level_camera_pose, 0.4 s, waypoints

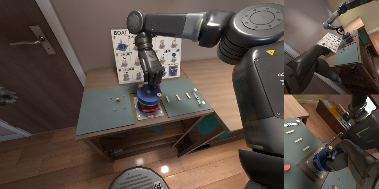R 57 306 338, 0 100 -1, 47 0 -88, 14, tips 15 26 124, 15 68 125, 6 43 74, -10 41 66, -21 39 59. L -404 273 146, 40 87 31, -68 50 -53, 96, tips 15 12 123, 21 -106 124, 4 -106 125, -13 -107 122, -28 -104 102. Base. Head -13 40. Camera 460, 3 76 65, 100 -4 0
R514577334500600499547500412014t500500500i500500500m500500500r500500500l500500500 L399568286540587531432550447096t500500500i500500500m500500500r500500500l500500500 B500500500 E500500

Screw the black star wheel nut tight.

R514579334500600500547500412015t501500500i500499500m500500499r500500499 L399568286539587531432550447096 E499500
